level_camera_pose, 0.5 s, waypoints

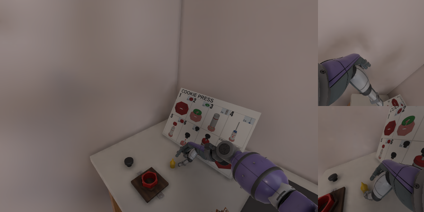R 91 507 498, -73 68 -8, -11 0 99, 23, tips 15 20 124, 15 73 125, 6 44 74, -10 40 66. L -314 -45 259, 64 40 65, 72 0 -70, 96, tips 15 12 123, 21 -106 124, 4 -106 125, -13 -107 122. Base. Camera 549, 0 44 90, 100 0 0
R523627374427568492489500599023t500500500i500500500m500500500r500500500 L421489315564540565572500430096t500500500i500500500m500500500r500500500 B500500500

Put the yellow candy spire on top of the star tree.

R517633374427568492489500599022
